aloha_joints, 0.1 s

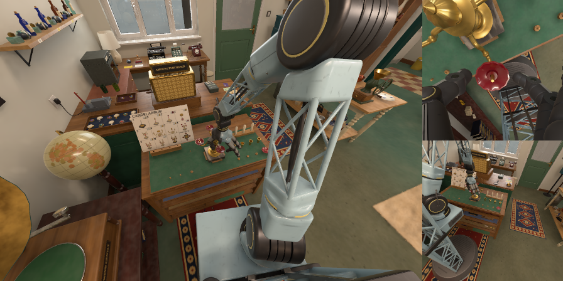R joints 13 21 23 129 -14 33 130, 545 58 213, 0 1 -100, -34 -94 -1, 70, tips 0 -48 176, 30 116 164, 0 45 178, -30 112 166. Torso joints 535. Base. Head -8 49. Camera 17 192 909, 65 -9 -75, -14 -99 0
[0.233, 0.361, 0.398, 2.244, -0.246, 0.574, 2.266, 0.46, 0.000, -0.048, 0.176, 0.030, 0.116, 0.164, 0.000, 0.045, 0.178, -0.030, 0.112, 0.166, 0.535, 0.000, 0.000, 0.000, -0.140, 0.854]

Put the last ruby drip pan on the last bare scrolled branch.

[0.247, 0.336, 0.408, 2.238, -0.224, 0.602, 2.243, 0.47, 0.000, -0.048, 0.176, 0.030, 0.123, 0.158, 0.000, 0.046, 0.178, -0.030, 0.124, 0.159, 0.535, 0.000, 0.000, 0.000, -0.142, 0.854]
